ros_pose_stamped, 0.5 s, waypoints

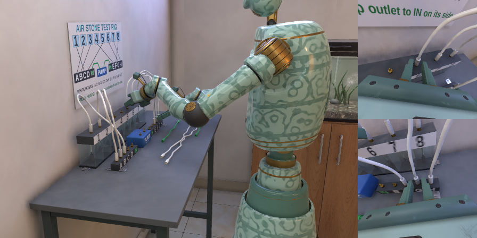R 568 -109 852, 86 13 -50, 14 -99 0, 22. L 669 24 948, 77 -40 -49, -47 -88 0, 22. Base. Camera 117 1405 1304, 22 -93 -28, -97 -23 0
right_pose: {position: {x: 0.5682, y: -0.1088, z: 0.8524}, orientation: {x: -0.864, y: -0.062, z: -0.498, w: 0.038}}
right_gripper: {position: 0.0219}
left_pose: {position: {x: 0.6694, y: 0.0244, z: 0.9480}, orientation: {x: 0.839, y: -0.209, z: 0.488, w: 0.120}}
left_gripper: {position: 0.0220}
base: {forward: 0.0000, left: 0.0000, turn_left: 0.000}

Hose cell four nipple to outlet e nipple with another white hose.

right_pose: {position: {x: 0.4990, y: -0.1176, z: 0.8813}, orientation: {x: -0.892, y: -0.169, z: -0.419, w: 0.006}}
left_pose: {position: {x: 0.5295, y: 0.0983, z: 1.0053}, orientation: {x: 0.857, y: -0.302, z: 0.411, w: 0.076}}
base: {forward: 0.0000, left: -0.0001, turn_left: 0.000}
